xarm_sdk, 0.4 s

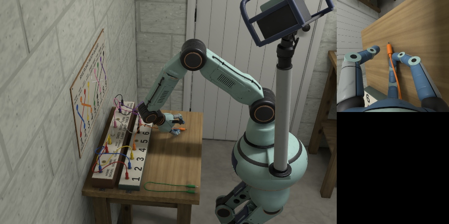R 338 -122 20, -50 -50 -71, 50 50 -71, 20, tips 0 -42 148, 6 3 145, -5 3 146. Base. Camera 253 1469 1239, 7 -82 -57, -100 -9 2
arm.set_servo_cartesian([338.3, -121.9, 20.0, -135.1, 0.3, 134.9])
arm.set_gripper_position(120)
arm.move_thumb(0.0, -41.7, 148.4)
arm.move_index(5.8, 2.9, 145.5)
arm.move_middle(-5.2, 3.0, 145.6)
base.move(0.0, 0.0, 0.0)

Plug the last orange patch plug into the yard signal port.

arm.set_servo_cartesian([338.1, -122.1, 19.8, -135.1, 0.3, 134.9])
arm.set_gripper_position(93)
arm.move_thumb(0.0, -34.9, 150.9)
arm.move_index(5.5, 3.0, 145.6)
arm.move_middle(-4.7, 2.5, 144.9)
base.move(0.1, 0.0, 0.0)
